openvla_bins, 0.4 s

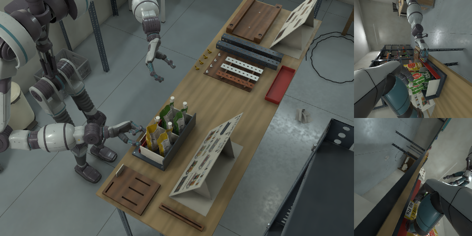R -177 101 1760, 87 41 -27, 49 -70 52, 33, tips 21 22 153, 21 95 154, 9 56 79. L -56 -235 1782, 68 71 18, 57 -67 48, 89, tips 21 -3 153, 30 -113 154, 6 -113 154. Base. Camera 1499, -1 -59 -81

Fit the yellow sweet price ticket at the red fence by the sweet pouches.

128 128 128 128 128 128 75 127 119 129 128 138 129 128 128 128 128 128 128 128 128 128 192 128 128 128 128 128 128 128 128 128 128 128 128
